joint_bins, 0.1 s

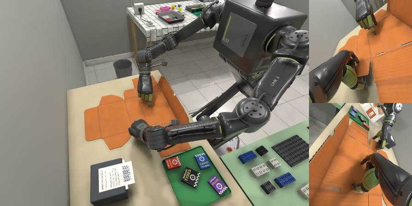R joints 48 22 -51 82 68 -69 -34, 509 -31 796, 1 0 -100, 26 97 0, 48, tips 16 4 124, 15 90 124, 6 44 74, -10 40 66, -21 39 59. L joints 68 30 -77 46 120 -60 -77, 604 169 788, 4 -14 -99, -26 95 -15, 26, tips 16 -19 107, 16 -75 108, 6 -44 74, -10 -40 66, -22 -39 60. Torso joints 380. Base. Camera 683 554 1415, -23 -65 -73, -94 33 1

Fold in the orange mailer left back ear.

128 128 128 128 128 128 128 88 128 128 128 128 128 128 128 128 128 128 128 128 128 128 128 130 130 128 133 129 129 132 69 128 128 128 128 128 128 128 128 128 128 128 128 128 128 128 128 128 128 128
